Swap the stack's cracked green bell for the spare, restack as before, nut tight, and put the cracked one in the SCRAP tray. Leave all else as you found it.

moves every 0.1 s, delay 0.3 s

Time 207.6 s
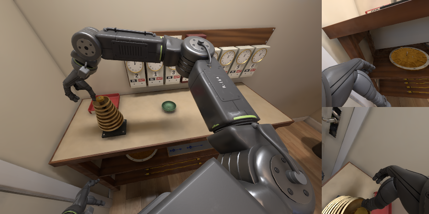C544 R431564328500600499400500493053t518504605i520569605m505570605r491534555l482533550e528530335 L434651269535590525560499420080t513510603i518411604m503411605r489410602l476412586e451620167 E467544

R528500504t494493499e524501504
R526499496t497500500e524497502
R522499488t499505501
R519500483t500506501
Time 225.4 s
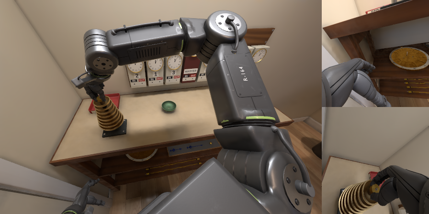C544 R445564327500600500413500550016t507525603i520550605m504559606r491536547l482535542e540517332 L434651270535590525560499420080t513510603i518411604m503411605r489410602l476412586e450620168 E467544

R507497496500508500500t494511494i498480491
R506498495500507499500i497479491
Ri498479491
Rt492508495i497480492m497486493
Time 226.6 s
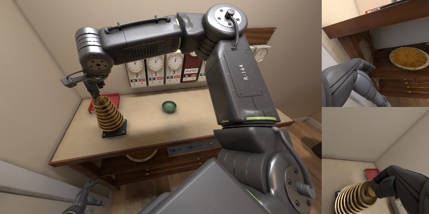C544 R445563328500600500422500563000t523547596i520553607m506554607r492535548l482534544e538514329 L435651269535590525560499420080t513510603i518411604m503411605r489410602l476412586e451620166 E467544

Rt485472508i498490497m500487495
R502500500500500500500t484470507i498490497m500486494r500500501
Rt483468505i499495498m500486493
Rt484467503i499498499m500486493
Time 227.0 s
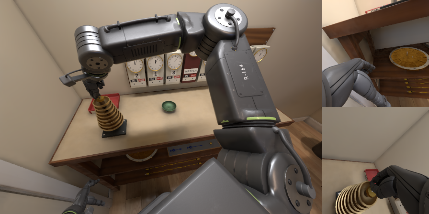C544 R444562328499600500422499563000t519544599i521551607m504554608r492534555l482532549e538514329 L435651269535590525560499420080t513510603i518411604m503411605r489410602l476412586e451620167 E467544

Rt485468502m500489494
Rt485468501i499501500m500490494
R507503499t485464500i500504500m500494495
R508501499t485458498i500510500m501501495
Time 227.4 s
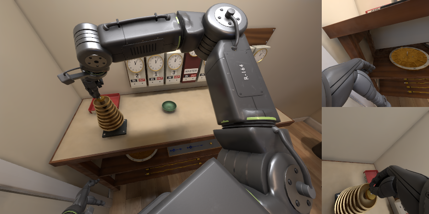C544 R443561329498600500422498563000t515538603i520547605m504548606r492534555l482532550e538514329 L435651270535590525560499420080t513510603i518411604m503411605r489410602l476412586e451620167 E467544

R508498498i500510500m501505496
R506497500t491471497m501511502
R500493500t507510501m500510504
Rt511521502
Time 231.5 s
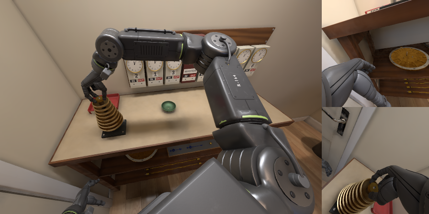C544 R445564328500600500400500499015t510525604i525553604m499552603r492534551l483533545e541528336 L434651269535590525560499420080t513510603i518411604m503411605r489410602l476412586e450620167 E467544

R499499498500522500500
R499499499500523500500t513539477i492481491m504480489l500501499
R499499500500523500500
R499499500500523500500t516538478i493479490r499501499
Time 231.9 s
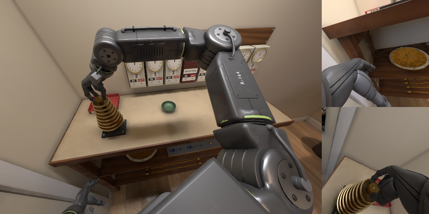C544 R445564328500600500402500522014t506526603i524552604m499553604r492534549l482533544e542524334 L434651270535590525560499420080t513510603i518411604m503411605r489410602l476412586e450620167 E467544

R500498497501522500500t516538478m500481490l500501499e491484491
R500498496501522500500
R500498494500522500500t517538478i499478491m497485493r500501499
R500498493500522500500
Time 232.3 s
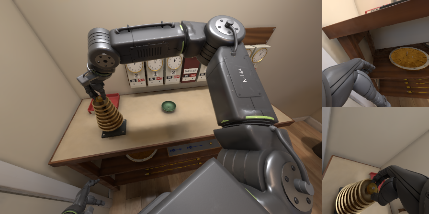C544 R445564329500600500411500546015t505526603i519555605m506553604r492535548l482534543e540519331 L434651269535590525560499420080t513510603i518411604m503411605r489410602l476412586e450620166 E467544

R498498492500521500500
R497498493500516500500t517533479i501476489m501492496
R496497493500510500500t511531481i502479491m501492495
R494498492t511532480i499475490m500491495
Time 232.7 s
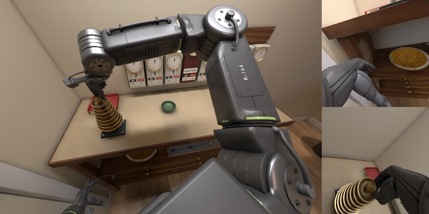C544 R445564329500600500424500566007t506531602i515556605m503546602r492536547l482535542e537515328 L434650269535591525560499420080t513510603i518411604m503411605r489410602l476412586e450620166 E467544

hold
hold
Rt512532480i491476490m498489495
Rt512530482i490478491m498490496
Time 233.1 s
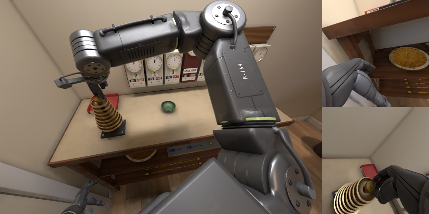C544 R445564329500600500433500575001t505535601i523555605m505542600r492536547l482535542e535513327 L434651269535591525560499420080t513510603i518411604m503411605r489410602l476412586e449620165 E467544

Rt511529484i491479492m498490496
R496497490t512525487m499489495
R498492490t510511495i493485494m500493496r500500501l500500501
R499487491t508493503i492498499m501504500r500499503l500499502
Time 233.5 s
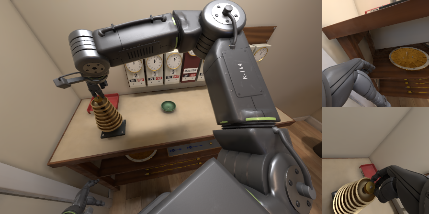C544 R445564329500600500434500575000t506542598i524552605m505545603r492536547l482535542e534512326 L434651268535590525560499420080t513510603i518411604m503411605r489410602l476412586e449620165 E467544

R499481491t507479506i494506500m502510501r500498507l501497505e499492495
R499479492t510475507i497506500m501510501r500499504l501498506
R499484493t511477505m500507500
Rt504491501i499503500m500503500r500500502
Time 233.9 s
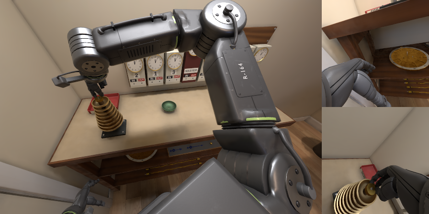C544 R445563328500600500433500574000t503542598i522554606m505550605r492535549l482534544e535512326 L434651269535590525560498420080t513510603i518411604m503411605r489410602l476412586e450620165 E467544

Rt501499500l500500501
Rl500500501
Rr500500502
hold
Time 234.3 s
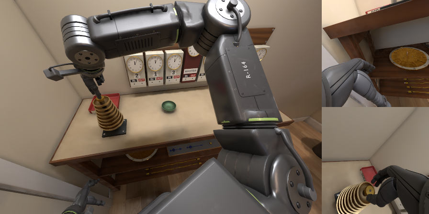C544 R444558328500600500433500574027t513519604i520558605m505558605r492534553l482533549e535510327 L434651270535590525560499420080t513510603i518411604m503411605r489410602l476412586e450620167 E467544

R501499499501497500500t500497500i500503500m500503500
R501499500500482500500t500493500i500507500m500507500
R501500500500464499500
R501500500500451500500e520528518
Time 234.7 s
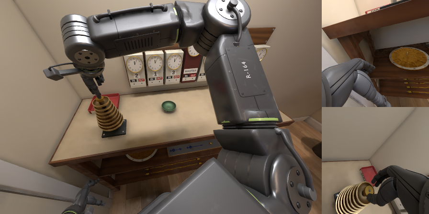C544 R445558328500600500433500574026t513520604i520559605m505559605r492534555l482533550e535510327 L434651270535590525560499420080t513510603i518411604m503411605r489410602l476412586e450620167 E467544

R502500500501444500500
R502499500501442501500
R501500500500444501500
R500504500500459501500
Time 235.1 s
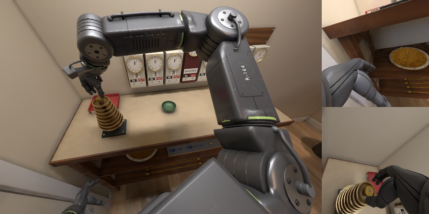C544 R445558328501600500410501544039t513514604i520565605m505565605r492534556l482533550e539515330 L434651270535590525560499420080t513510603i518411604m503411605r489410602l476412586e450620167 E467544

R500510500500476501500
R501514499
R501514499
R501511499e501503501
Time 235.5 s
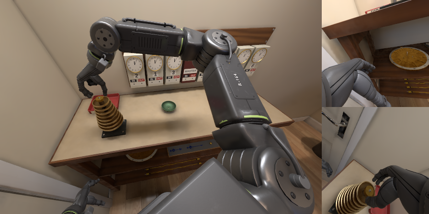C544 R445559328501600500400501490040t513513604i520565605m505565605r492534556l482533550e541526335 L434651269535590525560499420080t513510603i518411604m503411605r489410602l476412586e450620167 E467544

hold
hold
hold
hold
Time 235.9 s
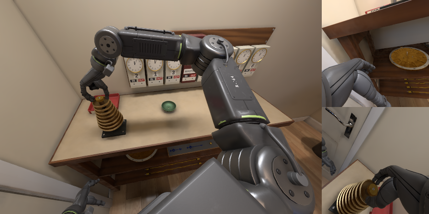C544 R445564328501600501401501485040t513513604i520565605m505565605r492534556l482533550e541530336 L434651269535590525560499420080t513510603i518411604m503411605r489410602l476412586e450620167 E467544

R501500499t500503500i500497500m500497500
R501501499499501501500t500509500i500492500m500491500
Rt500512500i500488500m500488500
Rt500511500i500488500m500488500
Rt500508500i500489500m500497500
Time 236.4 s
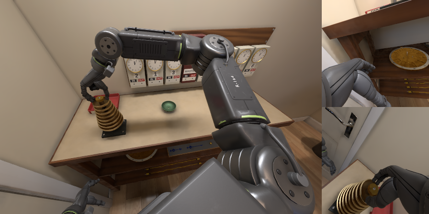C544 R445564328500600501401500485037t513515604i520564605m505564605r492534556l482533550e541529336 L434651270535590525560499420080t513510603i518411604m503411605r489410602l476412586e450620167 E467544

Rt501514496i499495498m500492496r500500499l500500499
R501500500t503530487i498488495m499485492r500500497l500500498
Rt506540477i497482491m499479488
Rt504533484i497485494m499483492l501500498
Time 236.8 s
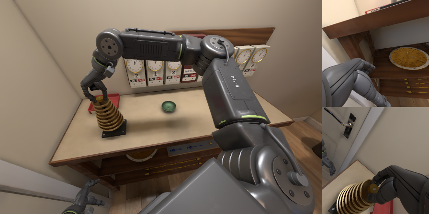C544 R445564328500600500401500486022t513521605i521554607m505557607r492534556l482533550e541530336 L434651270535590525560499420080t513510603i518411604m503411605r489410602l476412586e450620167 E467544

R500499500500501500500t502528487i497487495m500484493r500500498l501501498
R500499500500506500500t502531484i497485494m500482491r500500498
R500499500500512500500t502535481i497483493m500480490r500500498l500500498
R500499500500518500500t503537480i497482493r500500498l500500498
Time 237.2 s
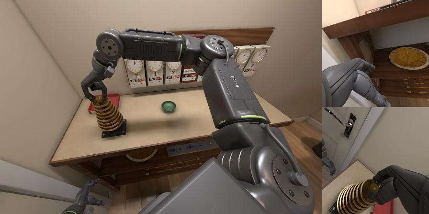C544 R445564328500600500401500486018t515524604i520554605m504556605r492534553l482533548e541530336 L434651270535590525560499420080t513510603i518411604m503411605r489410602l476412586e450620167 E467544

R500499500501521500500i497483493r500500498
R500499501500522500500m502480490r500500498l500500498
R500499502500522501500e501483493
R501498502500523501500
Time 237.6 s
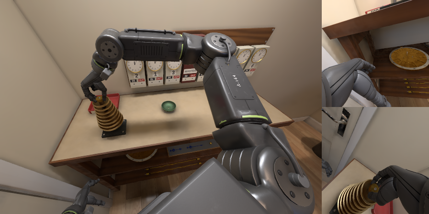C544 R445564328500600499400500498018t512524604i520553605m502556605r492534550l482533545e541528336 L434651270535590525560499420080t513510603i518411604m503411605r489410602l476412586e450620167 E467544

R500498501500523501500m504480490r500501499l500501499
R500498502500523500500
R500499502500523500500
R501498502501523500500
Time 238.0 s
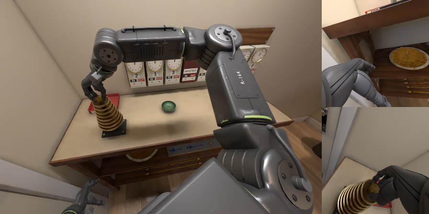C544 R445564328500600499402500522017t509525603i521553605m500555605r492534549l482533544e542523334 L434651270535590525560499420080t513510603i518411604m503411605r489410602l476412586e450620168 E467544

R501499502501524500500t512537480i496483493r499501499l500501500
R501498501500524500500
R501498500500523500500t514536480i496481492m505481490
R501498501500523500500
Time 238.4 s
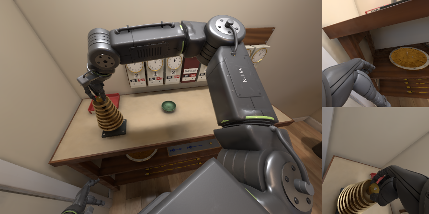C544 R445564328500600500410500544016t506525603i521553605m500554605r492535548l482534543e540519332 L434651270535590525560499420080t513510603i518411604m503411605r489410602l476412586e450620167 E467544

R501498500501522500500e487486491
R501498500501517500500i494480491m505481490
R501498500500511500500t517535480i493480490
R501498500500506500500
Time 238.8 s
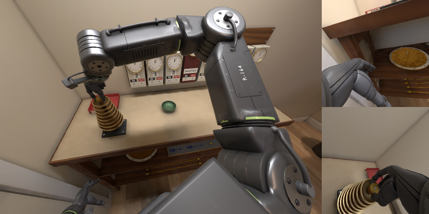C544 R445564328500600499424500565014t504526602i523553605m499553604r491536547l482535543e537515330 L434651270535590525560499420080t513510603i518411604m503411605r489410602l476412586e450620167 E467544

Rt518535480i489480489m498481490
Rt518535480m497482491
hold
Rt519536479i493478489m496484492
